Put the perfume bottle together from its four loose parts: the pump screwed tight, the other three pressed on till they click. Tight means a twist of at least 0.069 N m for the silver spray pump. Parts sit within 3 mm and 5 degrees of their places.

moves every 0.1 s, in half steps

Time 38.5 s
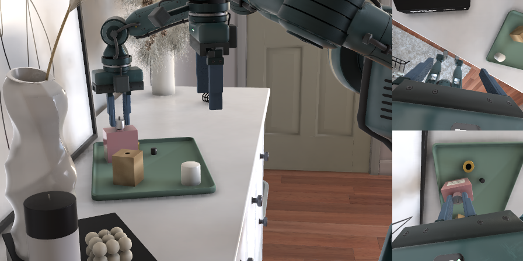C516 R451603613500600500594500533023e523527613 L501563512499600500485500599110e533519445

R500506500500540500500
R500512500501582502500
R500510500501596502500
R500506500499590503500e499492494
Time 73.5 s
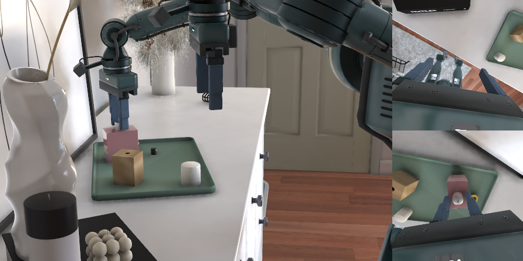C516 R451604613500600499443501582037e523530615 L501563512499600500485500599110e532519445

R501500502500408500500
R500500500501406497500e501514508
R499500498501406497500
R500500500499408498500
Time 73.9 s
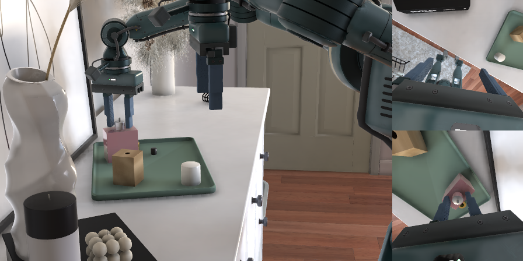C516 R451604613501600500403501525037e523532617 L501563512499600500485500599110e532519445

R501500502499414498463
R501500502500446500500
R500500500
hold
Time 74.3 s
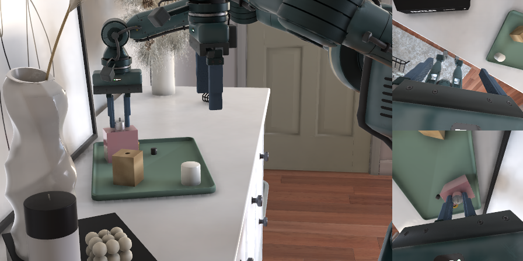C516 R451604614500600500400500492023e524533618 L501563512499600500485500599110e532519445

hold
R502500499500500500500
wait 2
R500506500500540500500
R500512500500582500500
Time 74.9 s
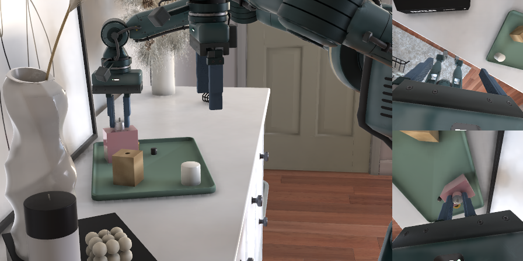C516 R451604614501600500401501513023e524533618 L501563512499600500485500599110e532519445

R500510500501596502500
R500506500501590502500
R500506500500556500500
R500506500500520500500
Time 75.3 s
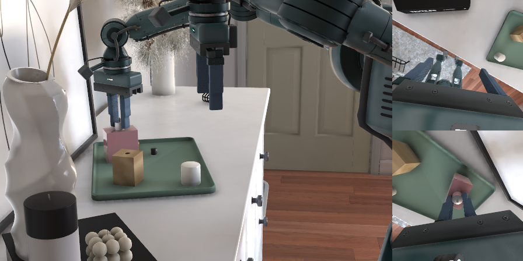C516 R451604614501600500420501560023e523531616 L501563512499600500485500599110e532519445

hold
hold
R500500500
hold
hold
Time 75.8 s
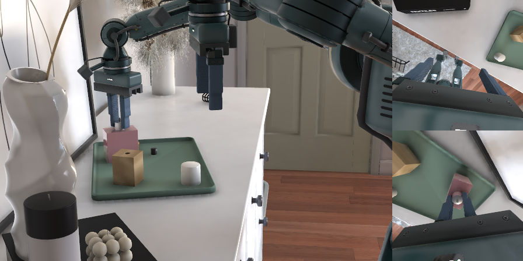C516 R451604614501600500421501561023e523531616 L501563512499600500485500599110e532519445

hold
R500500500500500500514
hold
hold
hold
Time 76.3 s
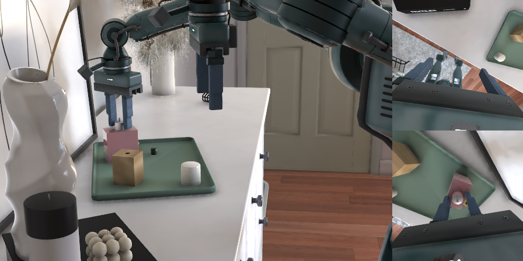C516 R451604613501600500421501561037e523531616 L501563512499600500485500599110e532519445

R498500501500500500463
hold
hold
hold
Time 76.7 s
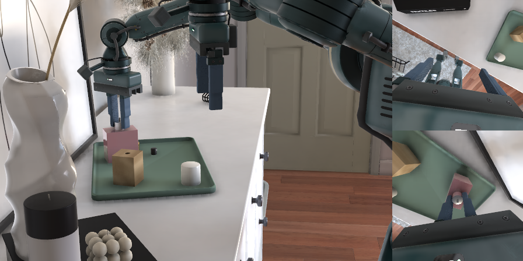C516 R451604614501600500421501561023e523531616 L501563512499600500485500599110e532519445

R500500500
hold
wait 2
R500510500501540502500
R500516500499580503500
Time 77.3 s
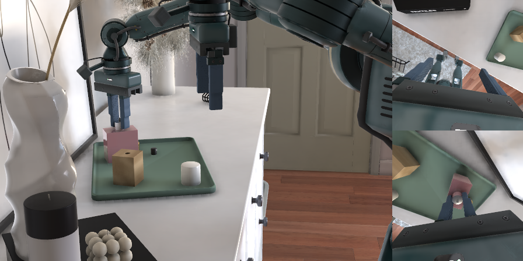C516 R451604613501600500428500570023e523530616 L501563512499600500485500599110e532519445

R500516500499596503500
R500512500500590500500
R498512501500556500500
R498512501500520500500
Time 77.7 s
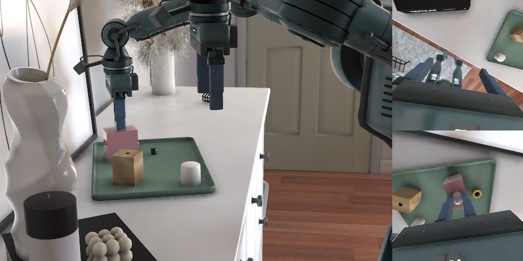C516 R451604613500600499480501598023e523529614 L501563512499600500485500599110e532519445

hold
hold
R498506501
R498502501500500500514
hold
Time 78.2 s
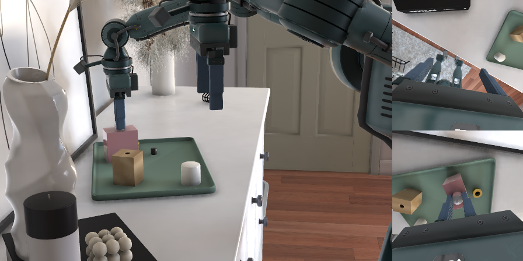C516 R451604613500600499481501598024e523528614 L501563512499600500485500599110e532519445

hold
hold
R502498499500494500500
R500498500500460500500
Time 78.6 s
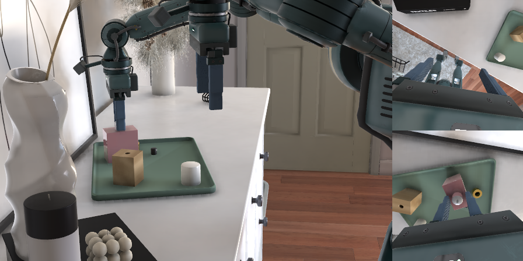C516 R451604613500600499479501598037e523528614 L501563512499600500485500599110e532519445

R500500500501422497500
R500500500501406497500
R500500500499404498500
R500498500499402498500
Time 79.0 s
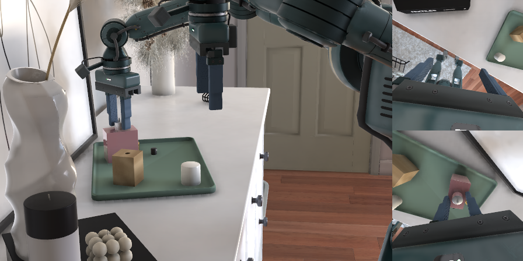C516 R451604613501600500424501565037e523530615 L501563512499600500485500599110e532519445

R500500500500402500500e503512512
R501500502500404500500
R501500502501410497463
R500498500501444497500
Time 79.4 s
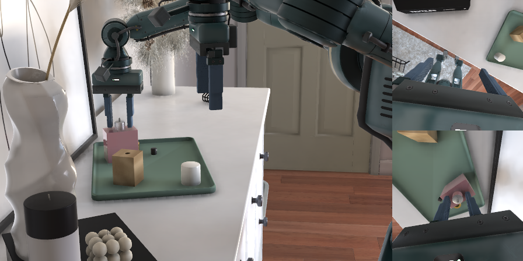C516 R451604614501600500400501499032e524532617 L501563512499600500485500599110e532519445

R499500498500480500500
hold
hold
hold
